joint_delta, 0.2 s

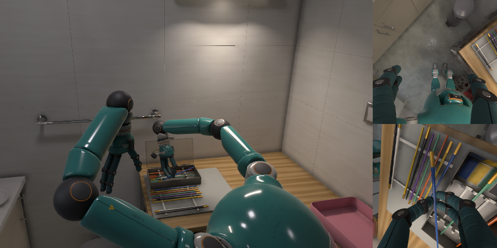R joints 127 71 -106 63 125 -100 31, 549 -353 85, -36 11 -93, 89 -26 -37, 2, tips 0 -10 146, 12 9 147, -12 9 147. L joints 146 62 -66 94 -56 115 -15, 422 123 339, 0 0 -100, 0 -100 0, 126, tips 0 75 145, 12 -74 147, -12 -74 147. Torso joints 354. Base. Camera -146 742 806, 46 -82 -33, -87 -50 2

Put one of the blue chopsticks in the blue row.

R465488514394558491615498t500506498i500495498m500495498 B500500500
